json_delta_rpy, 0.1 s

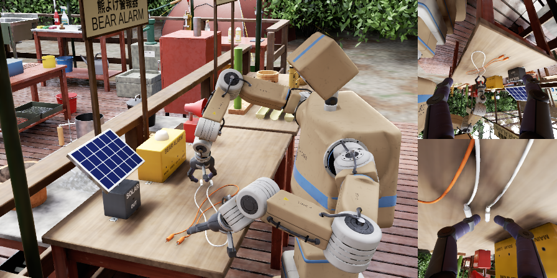R 421 -319 26, 4 -50 -87, 100 9 -1, 24, tips 0 -21 146, 0 20 146. L 377 253 160, 16 -76 -63, 98 21 0, 126, tips 0 75 146, 0 -74 147. Base. Camera 416 1303 811, -1 -93 -35, -100 2 -1

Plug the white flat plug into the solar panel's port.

{"right": {"position": {"x": 0.1, "y": -0.3, "z": -3.7}}}
